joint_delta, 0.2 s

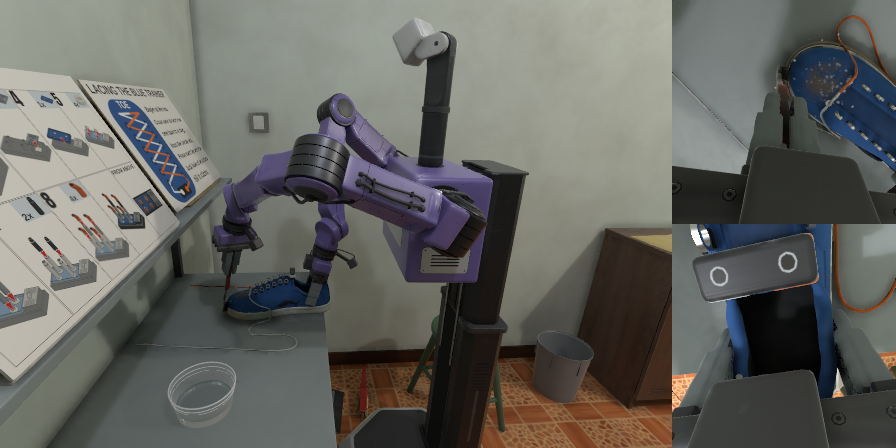R joints 137 -7 38 131 -95 -32 135, 350 -45 44, 29 3 -96, 8 -100 -1, 73. L joints 118 18 56 91 -54 -61 24, 561 20 157, 24 -17 -95, -82 -57 -11, 9. Torso joints 739. Base. Camera 321 885 567, -4 -95 -31, -100 4 2

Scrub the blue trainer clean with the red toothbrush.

R488495494492495503496490 L531516465528544517663491 B500500500
